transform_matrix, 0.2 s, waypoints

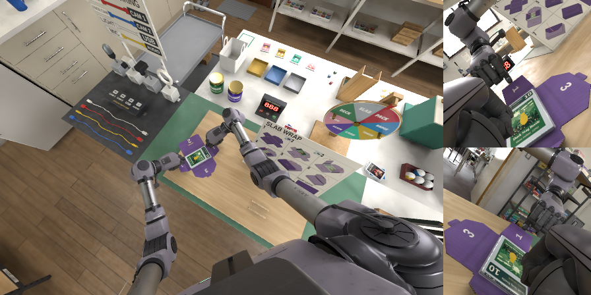R 496 -72 48, -5 30 -95, -17 94 31, 12, tips 16 16 108, 22 42 64, 5 43 74, -11 40 66, -27 37 60. L 461 116 49, 6 -30 -95, -17 94 -31, 13, tips 16 -15 108, 22 -42 63, 5 -43 74, -11 -40 66, -27 -38 60. Base. Camera 210 -19 848, 31 -12 -94, -36 -93 0
right matrix: -0.984 -0.170 -0.052 0.496 -0.178 0.936 0.305 -0.072 -0.003 0.309 -0.951 0.048; gripper: 0.012; thumb: 0.016 0.016 0.108; index: 0.022 0.042 0.064; middle: 0.005 0.043 0.074; ring: -0.011 0.040 0.066; little: -0.027 0.037 0.060
left matrix: -0.983 -0.172 0.060 0.461 -0.182 0.935 -0.304 0.116 -0.004 -0.310 -0.951 0.049; gripper: 0.013; thumb: 0.016 -0.015 0.108; index: 0.022 -0.042 0.063; middle: 0.005 -0.043 0.074; ring: -0.011 -0.040 0.066; little: -0.027 -0.038 0.060
base: 0.000 0.000 0.000

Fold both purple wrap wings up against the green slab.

right matrix: -0.982 -0.171 -0.075 0.493 -0.187 0.900 0.395 -0.060 0.000 0.402 -0.916 0.056; gripper: 0.010; thumb: 0.015 0.018 0.108; index: 0.021 0.042 0.063; middle: 0.005 0.043 0.073; little: -0.027 0.038 0.059
left matrix: -0.983 -0.168 0.072 0.462 -0.182 0.900 -0.397 0.103 0.002 -0.403 -0.915 0.057; gripper: 0.011; thumb: 0.016 -0.017 0.109; index: 0.021 -0.042 0.064; middle: 0.005 -0.043 0.075; ring: -0.011 -0.040 0.067
